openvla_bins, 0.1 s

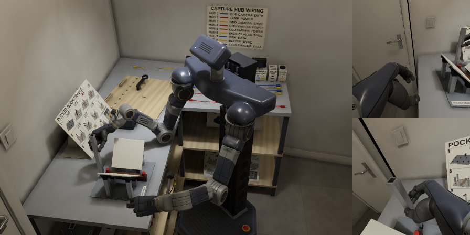R -388 154 1624, -12 95 -30, -98 -7 18, 15, tips 15 32 124, 24 62 125, 7 62 125, -10 43 56, -22 42 51. L -150 356 1365, -30 37 88, 95 7 29, 38, tips 15 -21 125, 23 -73 126, 6 -74 125, -10 -40 66, -21 -39 59. Base. Camera 1260, -5 -80 -60

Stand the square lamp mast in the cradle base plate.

128 129 129 128 128 128 1 128 128 128 128 128 128 128 128 128 128 128 128 128 128 128 128 128 128 128 128 128 100 128 128 128 128 128 128 128 128 128 128 128 128 128 128 128 128 128 128
